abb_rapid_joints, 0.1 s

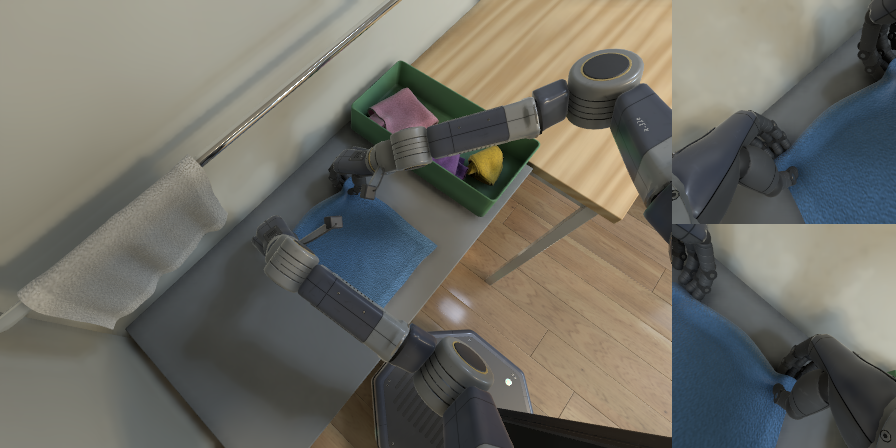R joints 38 75 -110 78 51 -37 53, 592 -143 14, -1 10 -100, 98 18 0, 14, tips 16 37 121, 20 64 124, 4 68 124, -13 67 122, -28 69 109. L joints -47 42 57 73 -18 -63 -18, 597 47 16, -2 -10 -99, -98 18 0, 26, tips 16 -28 124, 21 -69 125, 4 -69 125, -12 -68 122, -28 -70 109. Torso joints 559. Camera 315 171 775, 28 -28 -92, -74 -67 -3
T_ROB_R: MoveAbsJ [38.4,74.9,-109.7,77.7,51.0,-36.8,53.5], vmax, fine, tool0;
T_ROB_R: g_MoveTo 14.0;
T_ROB_R: Set_thumb [16.4,37.0,120.6];
T_ROB_R: Set_index [20.4,63.9,123.6];
T_ROB_R: Set_middle [3.9,68.0,123.9];
T_ROB_R: Set_ring [-12.6,67.3,121.7];
T_ROB_R: Set_little [-27.9,69.2,109.4];
T_ROB_L: MoveAbsJ [-47.3,41.6,57.0,72.9,-17.8,-63.3,-17.9], vmax, fine, tool0;
T_ROB_L: g_MoveTo 26.2;
T_ROB_L: Set_thumb [15.5,-27.9,123.7];
T_ROB_L: Set_index [20.9,-68.9,125.2];
T_ROB_L: Set_middle [4.3,-69.4,125.0];
T_ROB_L: Set_ring [-12.4,-67.9,121.7];
T_ROB_L: Set_little [-28.0,-69.7,109.0];
Set_torso [559.2];

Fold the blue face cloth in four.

T_ROB_R: MoveAbsJ [38.7,75.0,-110.0,78.4,50.5,-36.8,54.2], vmax, fine, tool0;
T_ROB_R: g_MoveTo 6.9;
T_ROB_R: Set_thumb [16.1,40.2,120.5];
T_ROB_R: Set_index [20.7,60.8,123.4];
T_ROB_R: Set_middle [3.9,65.1,123.9];
T_ROB_R: Set_ring [-12.6,64.3,121.7];
T_ROB_R: Set_little [-27.9,66.1,109.4];
T_ROB_L: MoveAbsJ [-47.8,41.0,57.3,73.5,-17.4,-63.4,-17.9], vmax, fine, tool0;
T_ROB_L: g_MoveTo 22.6;
T_ROB_L: Set_thumb [14.5,-28.6,123.7];
T_ROB_L: Set_index [20.9,-65.9,125.2];
T_ROB_L: Set_middle [4.3,-66.6,125.0];
T_ROB_L: Set_ring [-12.4,-64.6,121.7];
T_ROB_L: Set_little [-28.0,-66.9,108.9];
